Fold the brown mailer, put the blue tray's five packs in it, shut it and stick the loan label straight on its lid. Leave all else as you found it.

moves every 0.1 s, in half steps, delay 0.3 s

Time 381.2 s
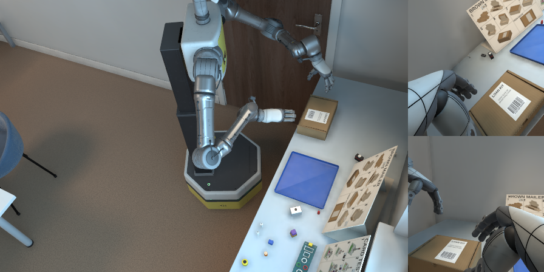C553 R543907576554571545583464457059t512513634i525588635m507589635r489589631e445866492 L588898614485599504426486566099t509507633i525391635m506391636r489391631e537871703

hold
hold
hold
hold
hold
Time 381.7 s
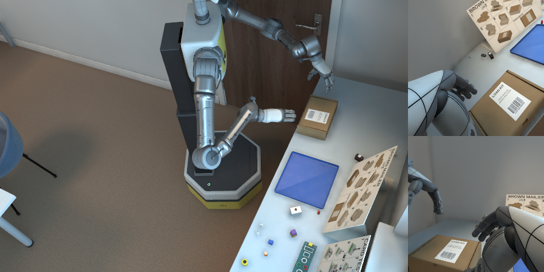C553 R543907576554571545583464457059t512513634i525588635m507589635r489589631e445866492 L588898614485599504426486566099t509507633i525391635m506391636r489391631e537871703

hold
hold
hold
hold
hold
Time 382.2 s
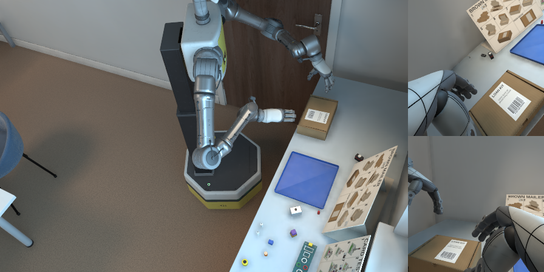C553 R543907576554571545583464457059t512513634i525588635m507589635r489589631e445866492 L588898614485599504426486566099t509507633i525391635m506391636r489391631e537871703

done
